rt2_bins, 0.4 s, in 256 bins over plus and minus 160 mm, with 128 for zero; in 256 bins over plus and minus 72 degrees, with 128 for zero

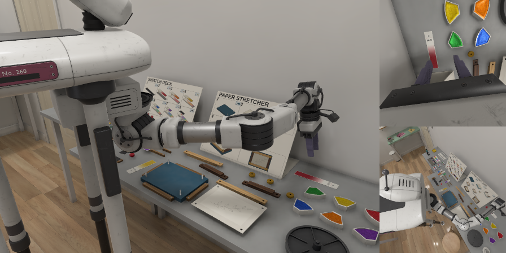R 848 -190 156, 8 -20 -98, -92 -40 1, 52. Base. Camera -3 -779 680, 45 80 -41, 86 -50 -3

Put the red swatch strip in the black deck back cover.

0 162 116 73 128 128 122 135 128 128 128
